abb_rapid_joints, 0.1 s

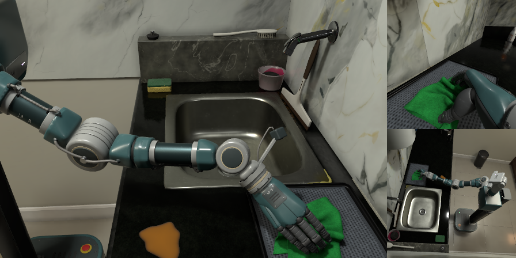R joints 52 7 13 43 146 45 -100, 812 -370 891, 61 8 -79, 29 -95 13, 88, tips 15 -5 125, 21 98 126, 3 98 125, -13 99 121, -28 98 106. Torso joints 703. Camera 534 -857 1453, 5 84 -54, 100 -6 0
MoveAbsJ [52.3,7.2,12.8,43.5,146.0,45.2,-100.0], vmax, fine, tool0;
g_MoveTo 88.4;
Set_thumb [14.9,-5.0,124.7];
Set_index [21.2,98.4,125.5];
Set_middle [3.5,98.4,125.2];
Set_ring [-12.8,98.8,121.4];
Set_little [-27.9,98.1,105.6];
Set_torso [703.2];

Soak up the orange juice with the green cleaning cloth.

g_MoveTo 88.6;
Set_thumb [14.7,-5.0,124.7];
Set_index [20.6,99.0,125.5];
Set_middle [3.4,98.4,125.1];
Set_little [-28.2,99.3,105.4];
